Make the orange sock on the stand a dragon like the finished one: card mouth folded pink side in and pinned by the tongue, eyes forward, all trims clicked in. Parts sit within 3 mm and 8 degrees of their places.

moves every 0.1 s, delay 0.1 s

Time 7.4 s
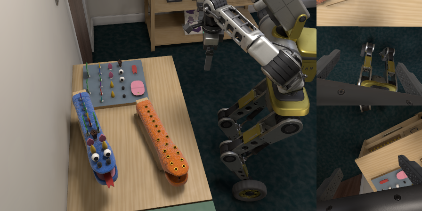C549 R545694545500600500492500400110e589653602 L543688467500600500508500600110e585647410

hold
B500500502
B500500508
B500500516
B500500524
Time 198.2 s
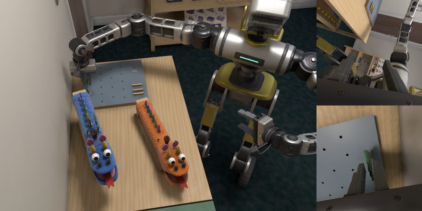C549 R416758502500600500401500484016e475701542 L576728427444531577482405525056e676716403

R500522499
R500511500
R500503501
hold
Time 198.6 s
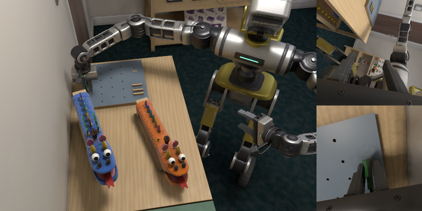C549 R416766501500600500401500484016e475702541 L576728427444531577482405525056e676716403

R500500500
R500500500500500500484
hold
hold
hold
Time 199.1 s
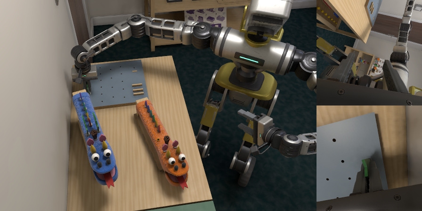C549 R416766501500600500401500484004e475702541 L576728427444531577482405525056e676716403

R500499500
R500492500
R502484498
R513480491500499500500
R527479483500498500500
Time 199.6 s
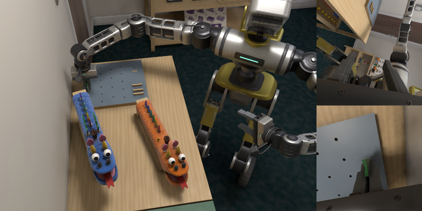C549 R416763501500600500401500484004e475702542 L576728427444531577482405525056e676716403

R538483477501498500500
R543487473500498500500
R545489471500497499500
R545489470500497499500
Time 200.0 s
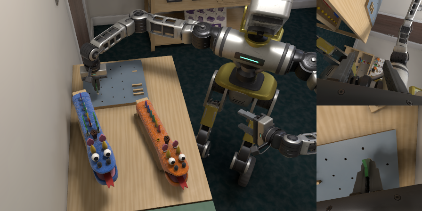C549 R431755491499600500402499481004e477700547 L576728427444531577483405525056e676716403

R543488467500497499500
R541487464500497499500
R538487461500497499500
R535487460500496500500
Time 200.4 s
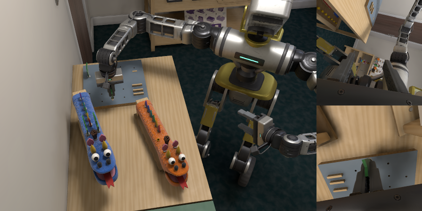C549 R449749477500600500403500476004e476700544 L576728427444531577482405525056e676716403

R534486460500496500500e492500468
R534486459500497500500e493498464
R534486459500497500500e495498461
R534486459500496500500e497497459
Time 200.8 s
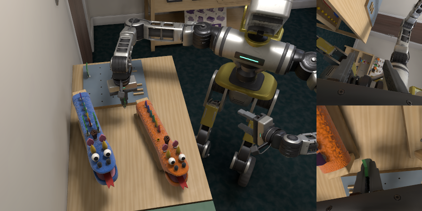C549 R464743459500600500404500471004e473700529 L576728428444531577483405525056e676716403

R534486459500496499500e500497457
R534486459500497499500
R534486459499497500500
R534486459499497500500
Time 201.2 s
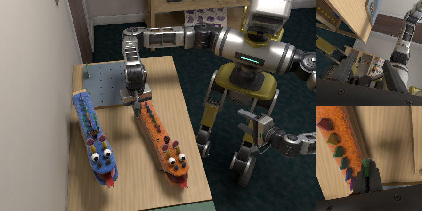C549 R479737440500600501406501466004e472699510 L576728427444531577482405525056e676716403

R533486460500497500500e513489457
R531487462500498500500e515484461
R526489469499498500500e515485467
R519493477
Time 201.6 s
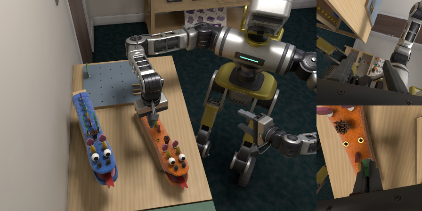C549 R494731423500600501407500462004e478694490 L576728427444531577483405525056e676715403

R510496488
R503499496
hold
hold
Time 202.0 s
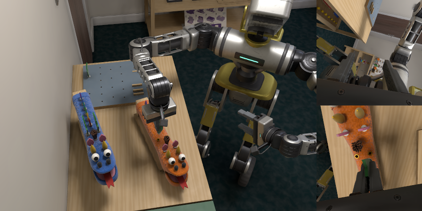C549 R499729416500600500408500461004e481692484 L576728427444531577483405525056e676716403

R499514500
R498527500
R498526500
R499518500
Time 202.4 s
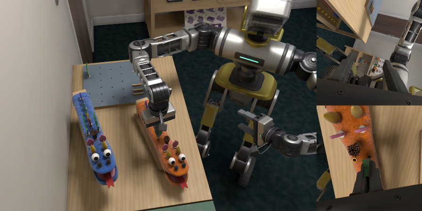C549 R498736416500600500408500461004e480695484 L576728427444531577482405525056e676716403

R500517500
R500519501
R499515501
R499514501
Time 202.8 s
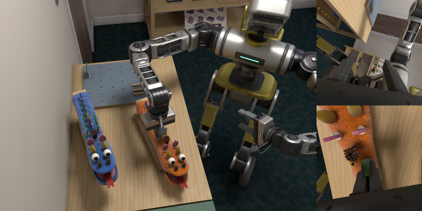C549 R498740416500600499408500461004e480697485 L576727428444531577483405525056e676716403

R499507501
R499500501
R499498501
hold
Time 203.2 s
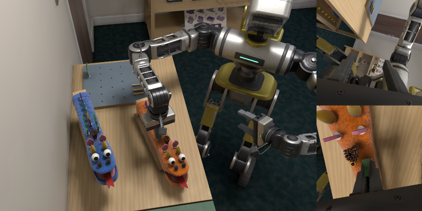C549 R498740416500600500408500461004e480697485 L576728427444530577482405525056e676716403

hold
hold
R499500501501500500512
R499501501
hold
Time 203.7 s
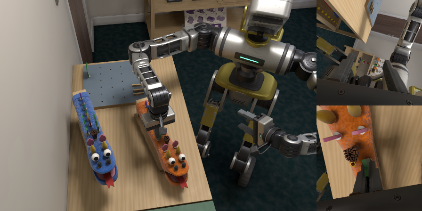C549 R498740416500600500408500461009e480697485 L576728427444531577483405525056e676716403

R500496500
R500485500
R500472500
R500459500e504476497
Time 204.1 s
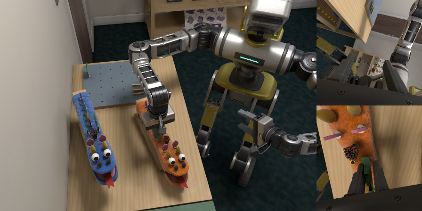C549 R498738416500600500408500461016e480696485 L576728427444531577482405525056e676716403

R499452502e505464500
R490455513500501501500e500462514
R480466525e494472526
R472486535500502500500e487490536
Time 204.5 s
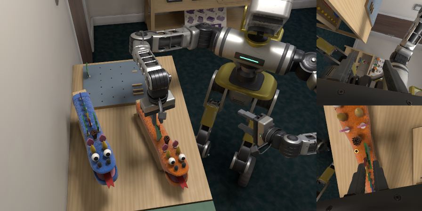C549 R496719418499600500408500462016e481683486 L576728427444530577483405525056e676716403

R468503541500502499500
R467511543500502499500
R467513542500503500500
R467514542
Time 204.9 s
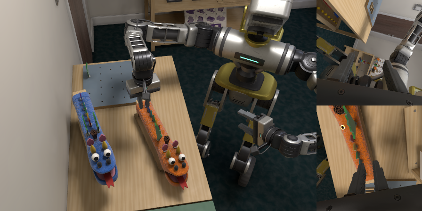C549 R483717436500600500407500464016e475683505 L576728427444530577482405525056e676716403

R466514542501502500500
R466513542501503500500
R467513541500503500500
R467513542500503500500
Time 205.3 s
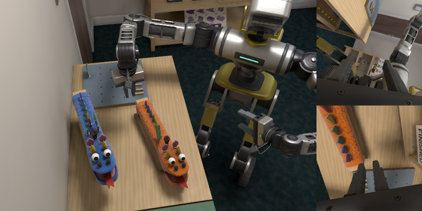C549 R469723454500600500405500468016e473690523 L576728427444530577483405525056e676716403

R467513542501503500500
R467513542501503501500
R467513541500503501500
R467513542500503500500
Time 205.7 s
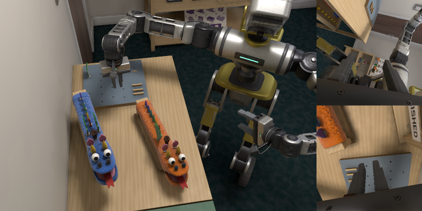C549 R455729473500600500404500472016e475695539 L576728427444530577483405525056e676716403

R466513542500503500500
R467513542500502500500
R467513542500502500500
R467513541500503500500
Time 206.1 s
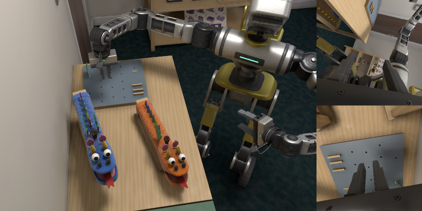C549 R440735492500600500403500476016e479699550 L576728427444531577483405525056e676716403

R467513541501503501500
R467513542501502501500
R467513542500502501500
R467513541500503500500
